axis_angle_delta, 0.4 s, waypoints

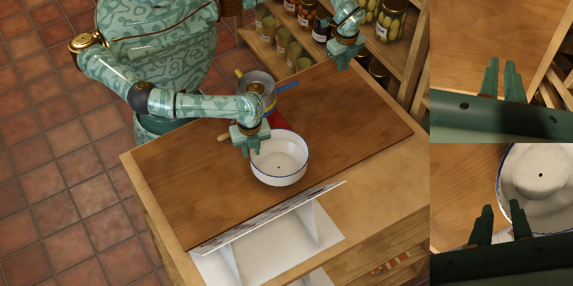R 585 69 145, 0 0 -100, 22 97 0, 24. L 469 462 195, 1 1 -100, -2 100 1, 10. Base. Camera 1457 -351 1533, -56 20 -81, 44 89 -8

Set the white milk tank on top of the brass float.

right position: 0.2 -0.2 -5.2; rotation: -0.45 -0.52 0.73 0.6
left position: 0.0 0.0 0.0; gripper: 1.0
base: 0.0 0.0 0.0
